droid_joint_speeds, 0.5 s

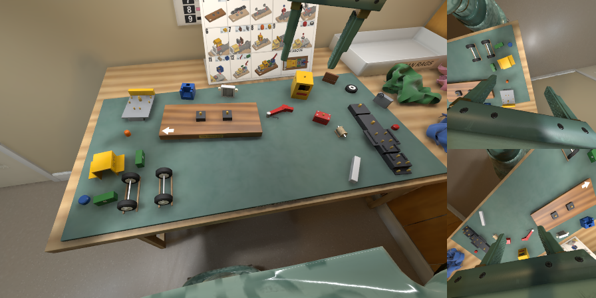R joints 133 46 -94 107 -107 126 -133, 436 -205 278, 0 1 -100, 47 88 0, 66. L joints 148 55 -115 98 164 -128 59, 458 325 297, 0 -1 -100, 45 89 0, 100. Torso joints 272. Base. Head -10 55. Camera 165 -12 436, 57 -10 -82, -17 -98 0

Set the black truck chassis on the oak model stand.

[0.05, 0.43, -0.13, -0.03, -0.29, 0.20, 0.92, 0.40, -0.28, 0.53, 0.34, 0.54, -0.10, -0.18, -1.18, 0.09, 0.000, 0.000, 0.000, 0.000, 0.00, 0.00]
